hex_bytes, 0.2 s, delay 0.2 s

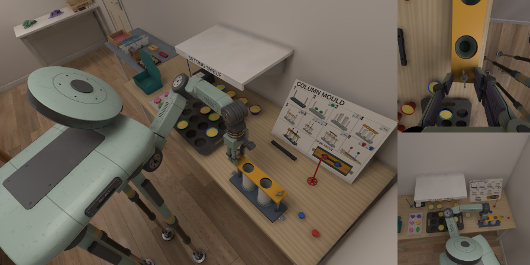R 27 761 537, 0 100 0, -76 0 -65, 44. Base. Camera 1764, -13 73 67, 98 18 0

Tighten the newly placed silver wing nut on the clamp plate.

7FB802801800800800F53800800800
